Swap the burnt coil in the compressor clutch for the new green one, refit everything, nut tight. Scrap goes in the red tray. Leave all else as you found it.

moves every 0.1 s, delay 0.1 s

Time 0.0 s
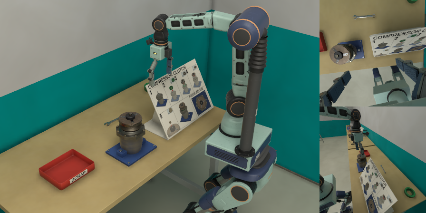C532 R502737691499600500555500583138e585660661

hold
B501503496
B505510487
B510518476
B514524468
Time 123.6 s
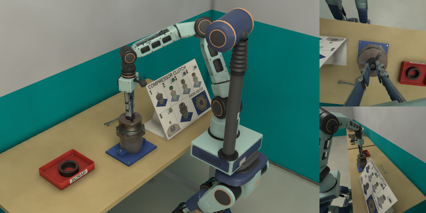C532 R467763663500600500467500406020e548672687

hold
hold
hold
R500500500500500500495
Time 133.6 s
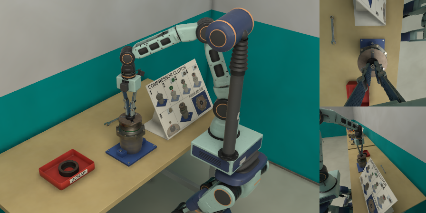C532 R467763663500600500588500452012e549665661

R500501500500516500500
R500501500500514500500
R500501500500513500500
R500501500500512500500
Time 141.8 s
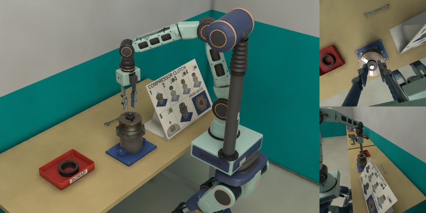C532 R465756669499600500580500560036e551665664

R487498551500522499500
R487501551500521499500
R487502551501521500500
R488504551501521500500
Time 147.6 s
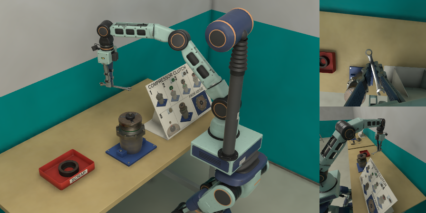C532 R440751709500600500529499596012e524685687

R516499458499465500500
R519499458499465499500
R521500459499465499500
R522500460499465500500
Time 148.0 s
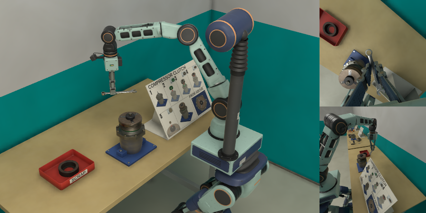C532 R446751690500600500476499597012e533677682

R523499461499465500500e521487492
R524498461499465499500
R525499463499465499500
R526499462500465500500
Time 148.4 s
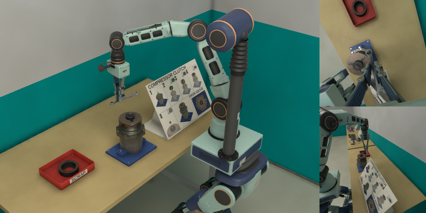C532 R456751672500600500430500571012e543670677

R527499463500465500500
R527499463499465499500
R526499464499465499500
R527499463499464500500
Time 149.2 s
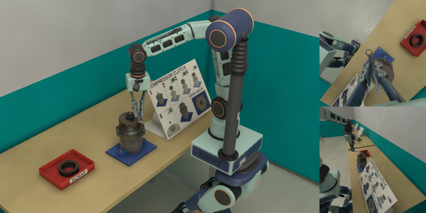C532 R479752640499600501404500472012e562662660

R505507493499491500500
R501502498500497500500
hold
R499500501
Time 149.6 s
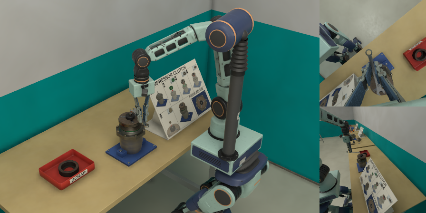C532 R482755636500600500410500457012e563661658

R500501500
R502509500500498500500
R503517501500497500500
R503518502500497500500
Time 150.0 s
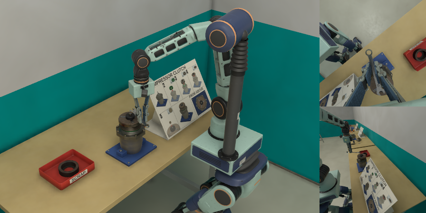C532 R482757636500600500410500456012e562662659

R501515501
R498510502500500501500
R495505504500502501500
R493502504500503500500
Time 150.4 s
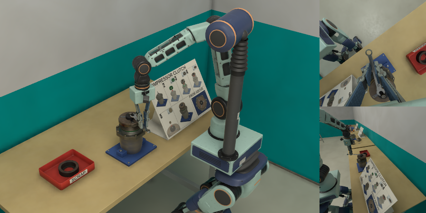C532 R482763637500600500411500453012e560662662

R492500505500503500500
R490500508500503500500e491503512
R492500506
R496500503500502500500
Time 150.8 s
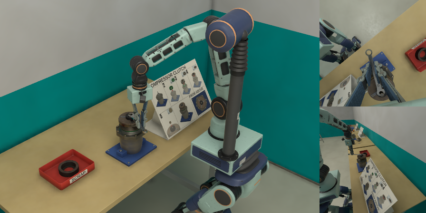C532 R479764639500600500410500457012e557663665

hold
hold
hold
R497499500501503500500
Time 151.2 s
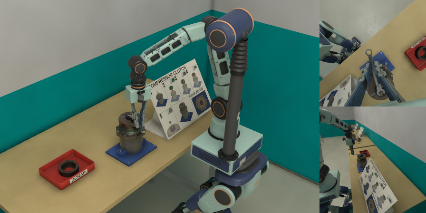C532 R478764639500600500409500459012e555664667

R494499499501507500500
R491500498501510500500
R488500497500512501500
R485500497500515501500
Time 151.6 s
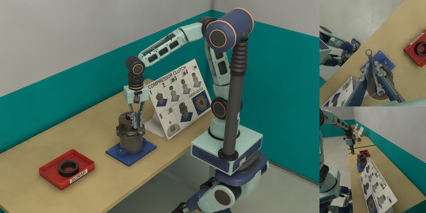C532 R476764638501600500405501469012e552665668

R483500497500517501500
R482500499500517501500
R482500500500517501500
R482500501500517501500
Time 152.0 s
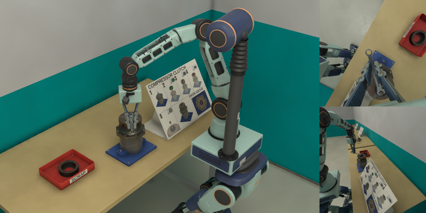C532 R469764636501600500400501494012e546667669

R481500502500517501500
R481500503500517501500
R481500505501518501500
R481500506501518501500
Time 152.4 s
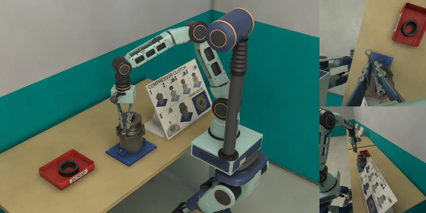C532 R462764637501600500402501520012e539670670

R482500507501517502500
R482500509501517502500
R481500510501518502500
R482500512501518502500
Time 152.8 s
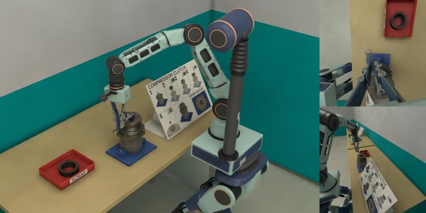C532 R456764639502600500410502544012e534672669

R483500513501517502500
R483500514501517502500
R483500516501518502500
R484500517502518502500
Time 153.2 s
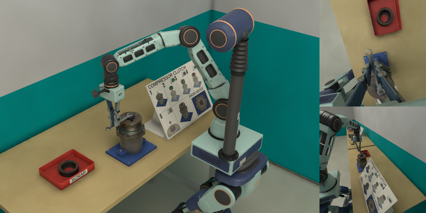C532 R450763642502600499425502566012e530675669

R485501518502518502500
R486500520502518502500
R487500521502518501500
R489500522502518501500
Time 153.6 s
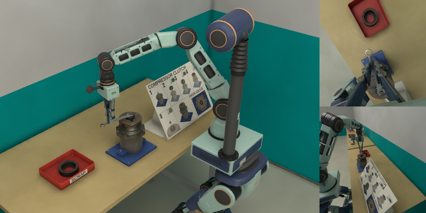C532 R445763647501600498444502583012e527677670

R490500523502518501500
R491500524503519501500
R492501525503519501500
R494500526503519501500
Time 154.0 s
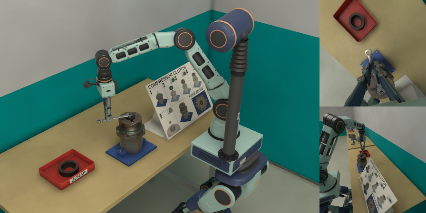C532 R442763653501600498467503595012e526678670

R496500527503518501500
R497500528503519501500
R499501529503519501500
R501501530503520500500
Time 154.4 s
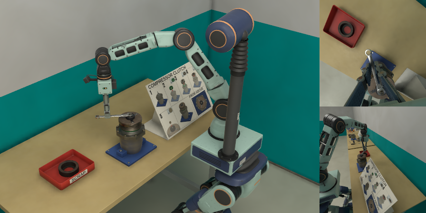C532 R440763660500600497492503600012e526678671

R503500530503519500500
R505500530504519499500
R507500530504519499500
R509500529503520499500
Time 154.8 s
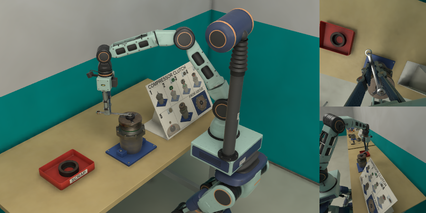C532 R441763667499600497518503598012e527677672

R511500529503520499500
R513500529504520498500
R515500528504519498500e507496504
R517500527503518498500e508496504
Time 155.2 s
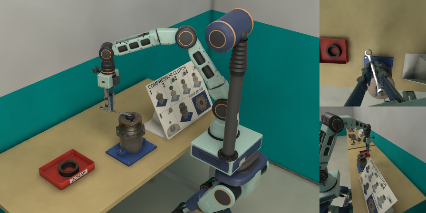C532 R443763673498600497543503590013e529676672

R518500525503517497500
R519500524503516497500
R519500522503515496500
R519500520503513496500
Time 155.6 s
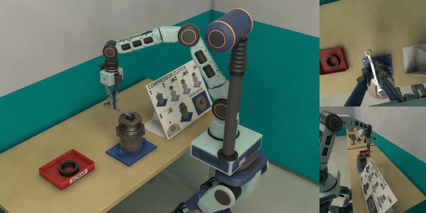C532 R446763678497600498562504578012e533674673

R519500518503511496500
R518500516502510496500
R517500515502508496500
R516500513502506496500
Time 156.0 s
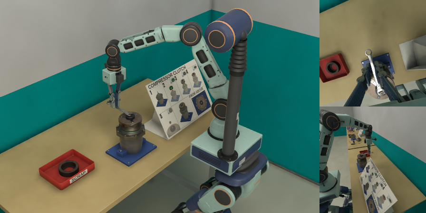C532 R448763681496600498572504570012e535673673

R516500512
R515500512502503496500
R515500511502503496500
hold
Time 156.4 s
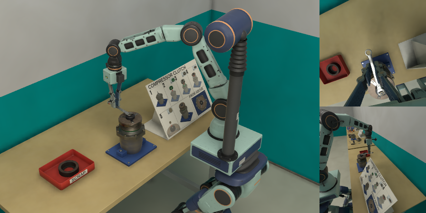C532 R448763682496600498574504567012e536672672

hold
R515500511502503496500
R517500512502505496500
R517500513502506496500
R517500512502505496500
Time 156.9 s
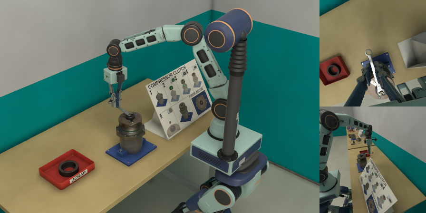C532 R449763682496600498576504565012e536672672

R517500512502505495500
hold
R516500511
hold
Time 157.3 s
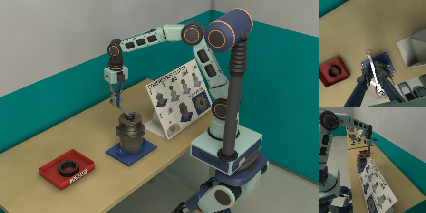C532 R450763683496600499578504563012e537672672

hold
R517500511502504496500
R517500511502505496500
R517500511502505496500
R517500511502505495500
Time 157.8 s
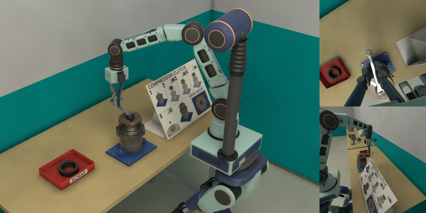C532 R450763683496600499580504560012e537671672

R518500511
R517500510501504496500
hold
hold
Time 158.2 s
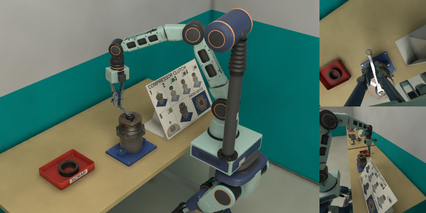C532 R451763684496600499582504558013e538671672

R516500509502502495500
hold
hold
R516501509501503495500
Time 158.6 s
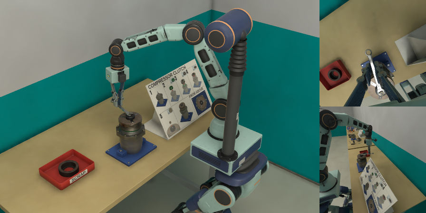C532 R451763684496600499582504557012e538671672

R517501510501504495500
R518501510501505495500
R518500510501505495500
R518500509501504495500
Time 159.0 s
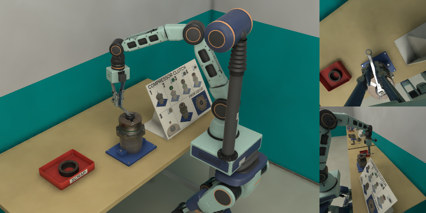C532 R452763684496600499584504555013e539671671

R518500509501504495500
hold
hold
R513501507502501495500
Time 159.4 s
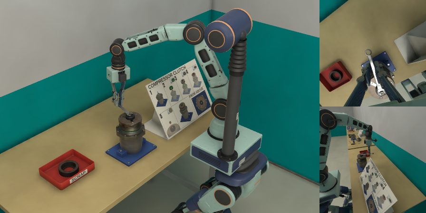C532 R452763684495600499584505554013e539670671

R508501504502498495500
R504501502501497495500
R500501499501496497500
R498501498501495498500
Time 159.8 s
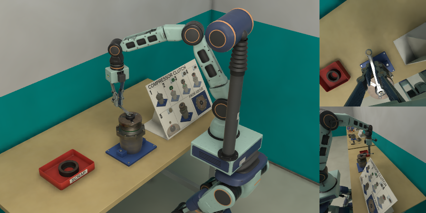C532 R451763684499600499583501556012e537672672

R497500497
R497500498500497500500
R497499500
R495499503500500500500
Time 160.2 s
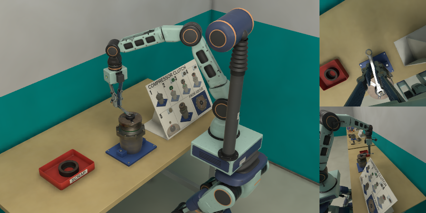C532 R450764683500600500580500561012e534673672

R493500505
R492499505
R493496505
R494493504
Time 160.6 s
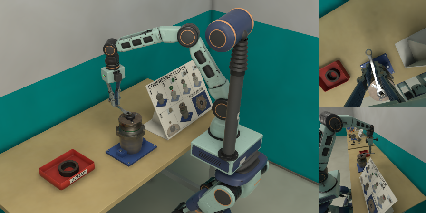C532 R447763685500600500580500561012e532675673

R495492504
R497494502
hold
hold
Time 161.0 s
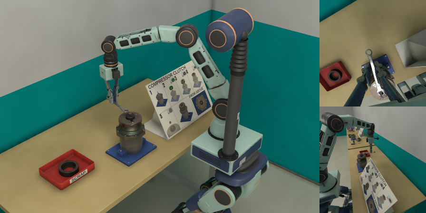C532 R446761687500600500580500560012e530676674

hold
R500491505500504500500
R501484512500508500500
R502485526500515500500
R503491540500520500500
